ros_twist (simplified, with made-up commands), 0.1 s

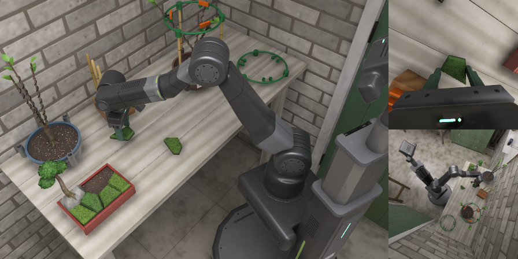R 468 437 55, 0 0 -100, -79 62 0, 61. Base. Camera -442 607 1062, 59 -30 -75, -47 -88 -2

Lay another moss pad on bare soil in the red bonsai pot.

twist: {linear: {x: -0.197, y: 0.182, z: 0.075}, angular: {x: 0.00, y: -0.01, z: 0.15}}
gripper: {position: 0.059}
cmd_vel: {linear: {x: 0.000, y: 0.000}, angular: {z: 0.00}}
